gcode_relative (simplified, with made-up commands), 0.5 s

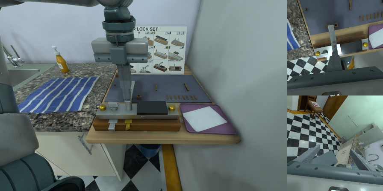R -144 -1 444, -37 78 -51, 60 62 52, 128. L 372 191 126, -1 0 -100, 33 -94 0, 0. Base. Head 22 39. Camera 133 34 349, 72 30 -63, 38 -92 0

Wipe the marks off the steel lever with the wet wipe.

T1 G91 G1 X-1.0 Y0.3 Z-0.1
T2 G91 G1 X31.5 Y-69.5 Z2.7 A-0.1 B0.1 C-21.8 S53.2
